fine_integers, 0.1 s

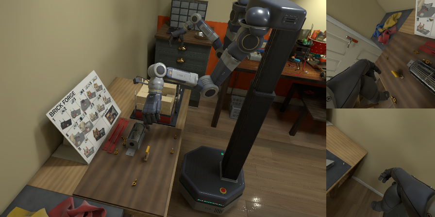R 460 -383 263, 0 0 -100, 100 0 0, 64, tips 15 7 125, 24 86 125, 6 86 125, -10 40 66, -21 39 59. L 430 447 193, -23 1 -97, -16 -99 3, 37, tips 15 -11 125, 15 -82 125, 6 -44 74, -10 -40 66, -22 -39 60. Base. Camera 277 1178 832, 12 -80 -59, -98 -20 8
45997,-38329,26341,22202,22142,0,6386,1511,732,12455,2395,8601,12535,577,8634,12527,-965,4028,6585,-2136,3890,5945,43024,44676,19297,30985,-2608,-3657,3659,1477,-1139,12453,1487,-8233,12547,614,-4362,7399,-1018,-4045,6631,-2163,-3936,5974,0,0,0

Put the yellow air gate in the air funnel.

46003,-38330,26352,22206,22146,-3,6412,1541,721,12412,2394,8583,12535,575,8616,12525,-977,4011,6549,-2123,3890,5892,43483,48530,16751,31181,-529,-3762,3691,1483,-1112,12455,1484,-8250,12548,613,-4363,7409,-1020,-4047,6638,-2141,-3937,5982,-1,5,2
